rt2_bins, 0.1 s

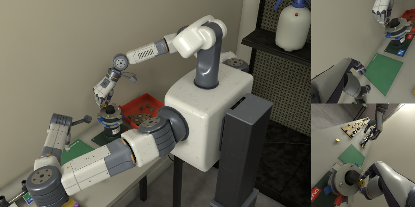R 602 -28 172, 17 0 -99, 2 100 0, 8, tips 10 30 124, 15 62 125, 7 44 65, -10 41 58, -21 40 52. L 522 260 181, 0 0 -100, -91 41 0, 38, tips 15 -20 124, 24 -73 125, 6 -73 125, -10 -40 66, -22 -39 59. Base. Camera -473 859 1227, 52 -60 -61, -76 -65 -1

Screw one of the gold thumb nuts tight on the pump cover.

0 128 128 128 128 128 114 255 128 128 128 128 128 128 128 128 128 128 128 128 128 128 128 128 128 128 128 128 128 155 128 128 128 128 128 128 128 128 128 128 128 128 128 128 128 128 128 128
